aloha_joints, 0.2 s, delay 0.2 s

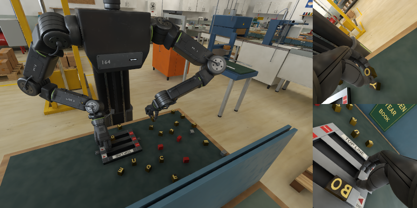R joints -34 33 -43 125 -38 -59 65, 203 -123 889, 1 -1 -100, 100 1 1, 23, tips 13 21 104, 20 56 105, 5 56 105, -8 36 47, -18 35 43. L joints 57 47 -121 126 75 -62 -92, 137 163 930, 1 0 -100, 99 13 1, 19, tips 12 -21 105, 20 -52 105, 5 -54 105, -9 -34 48, -18 -34 43. Torso joints 924. Base. Camera 751 -171 1474, -73 42 -54, 46 88 5
[0.995, 0.823, -2.105, 2.203, 1.303, -1.078, -1.613, 0.24, 0.012, -0.021, 0.105, 0.020, -0.052, 0.105, 0.005, -0.054, 0.105, -0.009, -0.034, 0.048, -0.018, -0.034, 0.043, -0.600, 0.576, -0.753, 2.176, -0.664, -1.024, 1.137, 0.28, 0.013, 0.021, 0.104, 0.020, 0.056, 0.105, 0.005, 0.056, 0.105, -0.008, 0.036, 0.047, -0.018, 0.035, 0.043, 0.924, 0.000, 0.000, 0.000]

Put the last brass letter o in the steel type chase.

[0.953, 0.409, -1.996, 2.075, 1.303, -1.181, -1.367, 0.05, 0.014, -0.037, 0.100, 0.019, -0.044, 0.103, 0.005, -0.047, 0.103, -0.009, -0.035, 0.047, -0.018, -0.035, 0.043, -0.612, 0.715, -0.721, 2.329, -0.558, -1.062, 1.090, 0.47, 0.013, 0.014, 0.104, 0.020, 0.064, 0.105, 0.005, 0.065, 0.105, -0.008, 0.035, 0.050, -0.018, 0.034, 0.046, 0.923, 0.000, 0.000, 0.000]
